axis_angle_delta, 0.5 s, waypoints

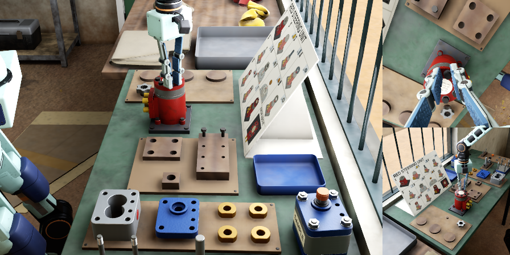R 488 15 969, 0 1 -100, -86 -50 -1, 19. Base. Camera 314 -1095 1527, 16 83 -53, 98 -21 -2

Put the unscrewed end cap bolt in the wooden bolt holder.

position: -0.2 0.0 0.0; rotation: 0.00 0.03 -1.00 17.0; gripper: 0.7
base: 0.0 0.0 0.0
